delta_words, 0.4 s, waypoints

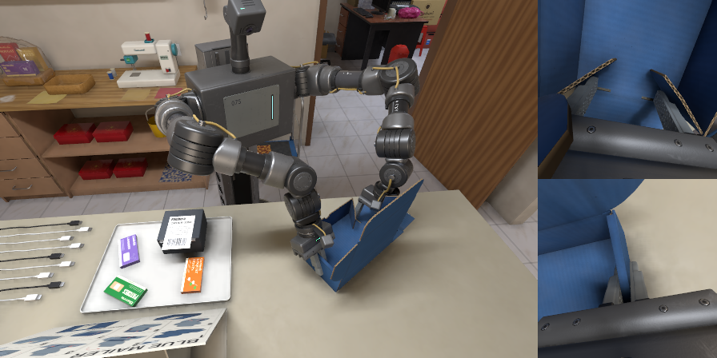R 139 670 362, 29 88 -38, -79 -1 -61, 9. L 310 676 513, -16 98 -13, -62 0 78, 84. Base. Camera 1544, -1 68 73, 100 1 0

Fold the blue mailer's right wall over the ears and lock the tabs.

R right 3 down 1 away 2 tipaway 0 close 3 L left 12 down 2 near 9 tipaway 0 open 26 B500500500
